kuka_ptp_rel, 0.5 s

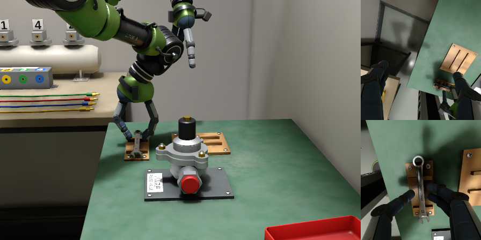R joints -48 21 48 29 -97 44, 328 130 37, 0 0 -100, 100 0 0, 24, tips 0 -21 145, 12 20 147, -12 20 147. L joints 26 3 99 41 -106 90, 459 325 192, 0 -1 -100, 26 -97 1, 126, tips 0 75 145, 12 -73 147, -12 -74 147. Torso joints 815. Base. Camera 366 -1021 457, 6 95 -32, 100 -6 0

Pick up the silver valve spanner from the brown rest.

R: PTP_REL {A1 -0.06, A2 1.05, A3 -3.39, A4 -0.07, A5 2.08, A6 -1.08}
R: GRIP(24.3)
L: PTP_REL {A1 -0.01, A2 -0.03, A3 0.06, A4 0.00, A5 0.00, A6 0.02}
